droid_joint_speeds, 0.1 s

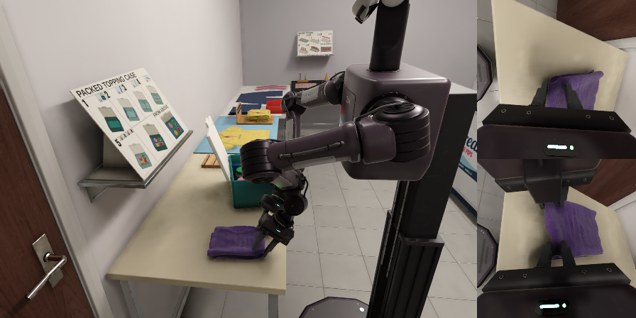R joints 64 46 -133 109 22 -20 -167, 385 -46 32, 46 61 -64, 82 -1 58, 18. L joints 77 -2 -131 100 -76 -50 118, 383 59 30, 56 18 -81, 82 -1 57, 34. Torso joints 819. Base. Camera 309 811 736, 16 -89 -43, -99 -15 -5

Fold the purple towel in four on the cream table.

[0.00, 0.00, 0.00, 0.00, 0.00, 0.00, 0.00, 0.67, 0.00, 0.00, 0.00, 0.00, 0.00, 0.00, 0.00, 0.69, 0.000, 0.000, 0.000, 0.00]
